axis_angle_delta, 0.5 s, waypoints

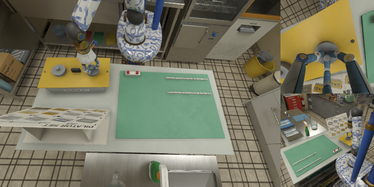R 377 -241 106, -1 -2 -100, 77 64 -2, 15, tips 0 -17 146, 12 6 145, -13 8 145. Base. Camera 811 1 732, -42 7 -91, -2 100 8

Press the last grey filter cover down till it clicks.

position: 0.0 0.0 0.0; rotation: -0.92 0.37 -0.11 0.1; gripper: 2.7; thumb: 0.0 -0.6 0.0; index: 0.6 0.3 0.0; middle: -0.5 0.3 0.0
base: 0.0 0.0 0.0
